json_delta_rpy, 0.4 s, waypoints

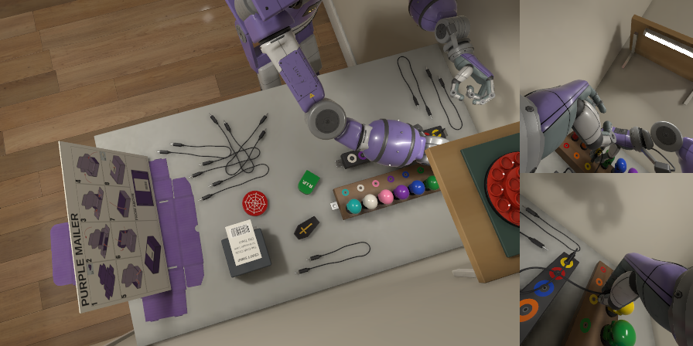R 604 95 71, 11 3 -99, 38 92 7, 0, tips 15 35 124, 16 55 126, 7 45 63, -10 43 56. L 510 163 236, 52 -81 -25, -84 -45 -29, 10, tips 18 -29 106, 17 -65 108, 7 -44 74, -10 -40 66. Base. Camera 522 -535 1181, -19 14 -97, 58 81 1

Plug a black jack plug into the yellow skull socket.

{"right": {"position": {"x": 0.4, "y": 2.9, "z": -5.7}, "rotation": {"roll": 1.2, "pitch": 3.4, "yaw": 0.0}, "thumb": {"thumb_x": 1.9, "thumb_y": 17.4, "thumb_z": -6.0}, "index": {"index_x": 3.6, "index_y": -18.9, "index_z": -7.8}, "middle": {"middle_x": 0.0, "middle_y": 0.0, "middle_z": -0.2}, "ring": {"ring_x": 0.0, "ring_y": 0.0, "ring_z": -0.1}}, "left": {"position": {"x": 0.0, "y": 0.1, "z": 0.0}, "thumb": {"thumb_x": 0.0, "thumb_y": 0.1, "thumb_z": 0.0}, "index": {"index_x": -0.1, "index_y": 0.1, "index_z": -0.1}, "middle": {"middle_x": 0.0, "middle_y": -0.1, "middle_z": 0.2}, "ring": {"ring_x": 0.0, "ring_y": 0.6, "ring_z": -0.7}}, "base": {"forward": -0.1, "left": -0.1, "turn_left": 0.0}}
